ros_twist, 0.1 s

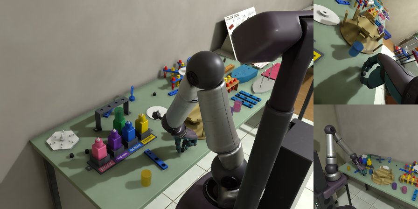R 338 -142 20, 0 0 -100, -1 -100 0, 22, tips 15 28 124, 24 65 125, 6 65 125, -10 41 66, -22 39 60. Base. Camera -188 667 880, 53 -63 -56, -74 -67 5

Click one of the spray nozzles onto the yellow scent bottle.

twist: {linear: {x: 0.003, y: -0.005, z: -0.001}, angular: {x: 0.00, y: 0.00, z: 0.00}}
gripper: {position: 0.022}
thumb: {thumb_x: 0.000, thumb_y: 0.000, thumb_z: 0.000}
index: {index_x: 0.000, index_y: 0.000, index_z: 0.000}
middle: {middle_x: 0.000, middle_y: 0.000, middle_z: 0.000}
ring: {ring_x: 0.000, ring_y: 0.000, ring_z: 0.000}
little: {little_x: 0.000, little_y: 0.000, little_z: 0.000}
cmd_vel: {linear: {x: 0.000, y: 0.000}, angular: {z: 0.00}}
